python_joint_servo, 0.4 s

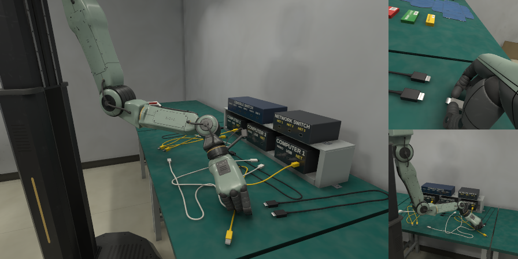R joints 25 10 75 -34 -56 90, 574 -318 803, 37 -4 -93, -9 -100 0, 2, tips 22 40 129, 24 70 132, 8 54 75, -14 51 68. Torso joints 758. Base. Camera 392 -838 1211, 6 95 -30, 100 -7 -2
arm.servo_j([0.433, 0.173, 1.301, -0.596, -0.985, 1.573])
arm.gripper.move(0.002)
arm.move_thumb(0.022, 0.040, 0.129)
arm.move_index(0.024, 0.070, 0.132)
arm.move_middle(0.008, 0.054, 0.075)
arm.move_ring(-0.014, 0.051, 0.068)
torso.move(0.758)
base.move(0.000, 0.000, 0.000)

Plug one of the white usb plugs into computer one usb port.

arm.servo_j([0.433, 0.173, 1.303, -0.595, -0.989, 1.570])
arm.gripper.move(0.000)
arm.move_thumb(0.023, 0.052, 0.123)
arm.move_index(0.026, 0.059, 0.126)
arm.move_ring(-0.014, 0.052, 0.067)
